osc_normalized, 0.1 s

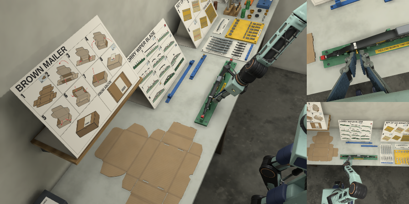R 464 -92 920, 50 -1 -86, -2 -100 0, 12. Base. Camera 257 858 1926, 35 -58 -73, -89 -45 -7

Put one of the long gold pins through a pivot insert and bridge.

[0.000, 0.000, 0.000, 0.000, 0.000, 0.000, 0.68, 0.000, 0.000, 0.000]
